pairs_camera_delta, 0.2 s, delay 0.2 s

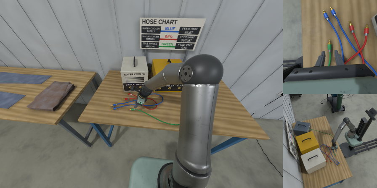R -44 86 755, -42 61 68, 10 -71 70, 30. Camera 1516, 0 -70 -71

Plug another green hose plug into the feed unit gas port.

position x=-6 y=+9 z=+9 rotation rx=+0.0 ry=+0.4 rz=+0.4
